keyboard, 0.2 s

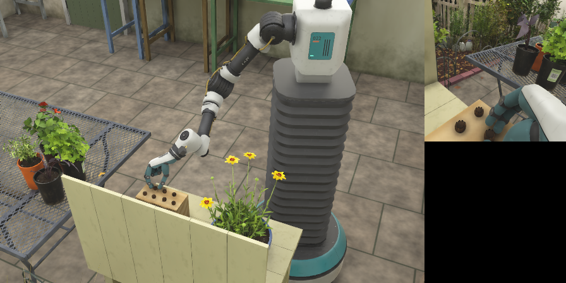R -241 1129 1245, -18 87 -46, -98 -17 6, 17, tips 16 30 124, 24 62 125, 7 60 125, -11 43 56, -22 41 51. Base. Camera 1269, -1 59 80, 100 2 0

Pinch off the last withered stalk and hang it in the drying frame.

-
